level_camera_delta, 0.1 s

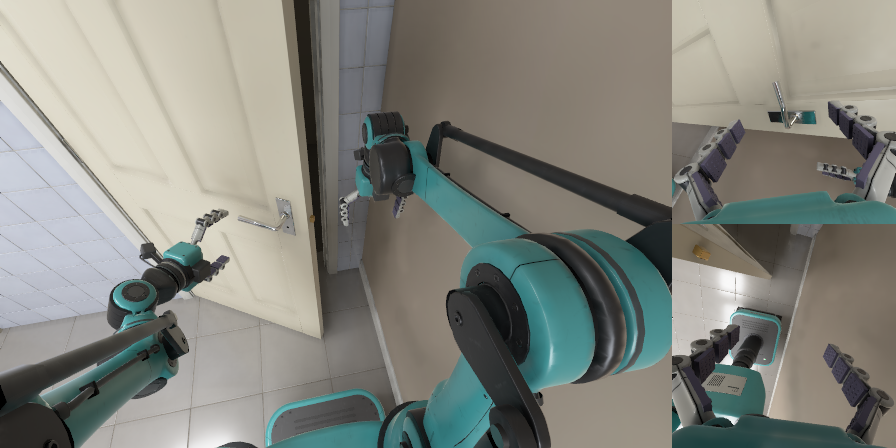R 88 598 483, 0 100 0, 98 0 19, 116. L -262 592 427, 29 42 86, 14 -91 40, 116. Camera 1665, 0 79 62, 100 0 0

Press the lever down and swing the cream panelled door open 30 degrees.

done
